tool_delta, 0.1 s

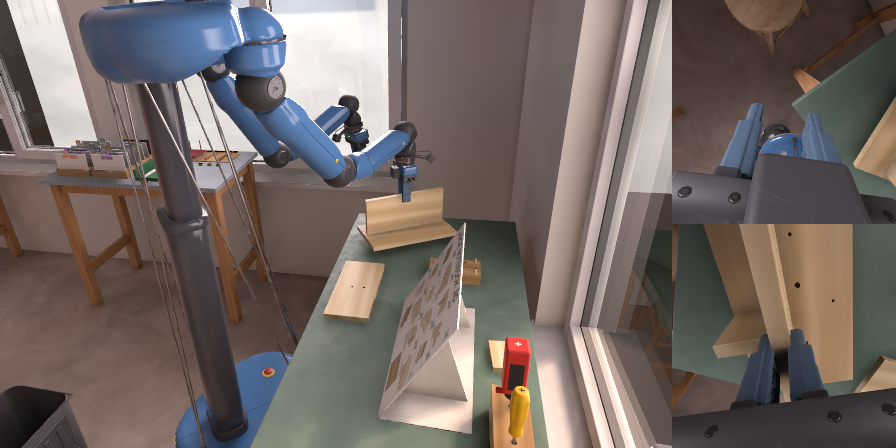R 193 697 1533, 0 100 -1, 28 -1 -96, 15. L 59 645 1784, 17 98 11, 48 1 -88, 39. Base. Camera 1648, -3 46 89, 100 6 0

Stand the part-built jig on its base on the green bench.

R499500511500500500485 L499500499500500500500 B500500500
